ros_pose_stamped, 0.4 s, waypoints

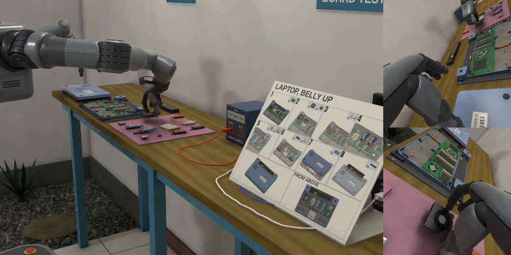R 550 -210 28, 1 0 -100, 28 96 0, 24, tips 17 18 108, 26 75 109, 6 44 69, -13 41 61. L 590 319 123, 11 -24 -97, -38 89 -26, 96, tips 17 13 122, 29 -106 123, 6 -107 125, -18 -107 121. Base. Camera -518 -1682 490, 63 73 -27, 76 -65 0
right_pose: {position: {x: 0.5498, y: -0.2100, z: 0.0277}, orientation: {x: 0.141, y: 0.990, z: 0.001, w: 0.004}}
right_gripper: {position: 0.0241}
right_thumb: {thumb_x: 0.0170, thumb_y: 0.0185, thumb_z: 0.1080}
right_index: {index_x: 0.0265, index_y: 0.0745, index_z: 0.1093}
right_middle: {middle_x: 0.0056, middle_y: 0.0436, middle_z: 0.0687}
right_ring: {ring_x: -0.0133, ring_y: 0.0412, ring_z: 0.0615}
left_pose: {position: {x: 0.5902, y: 0.3191, z: 0.1234}, orientation: {x: -0.200, y: 0.971, z: -0.128, w: 0.030}}
left_gripper: {position: 0.0960}
left_thumb: {thumb_x: 0.0169, thumb_y: 0.0127, thumb_z: 0.1220}
left_index: {index_x: 0.0291, index_y: -0.1060, index_z: 0.1235}
left_middle: {middle_x: 0.0056, middle_y: -0.1069, middle_z: 0.1246}
left_ring: {ring_x: -0.0180, ring_y: -0.1070, ring_z: 0.1210}
base: {forward: 0.0000, left: 0.0000, turn_left: 0.000}

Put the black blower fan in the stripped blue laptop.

right_pose: {position: {x: 0.5525, y: -0.1680, z: 0.0623}, orientation: {x: 0.245, y: 0.970, z: -0.004, w: 0.002}}
right_gripper: {position: 0.0093}
right_thumb: {thumb_x: 0.0177, thumb_y: 0.0285, thumb_z: 0.1062}
right_index: {index_x: 0.0255, index_y: 0.0653, index_z: 0.1063}
right_middle: {middle_x: 0.0056, middle_y: 0.0438, middle_z: 0.0649}
right_ring: {ring_x: -0.0133, ring_y: 0.0422, ring_z: 0.0585}
left_pose: {position: {x: 0.5899, y: 0.3193, z: 0.1237}, orientation: {x: -0.201, y: 0.971, z: -0.129, w: 0.031}}
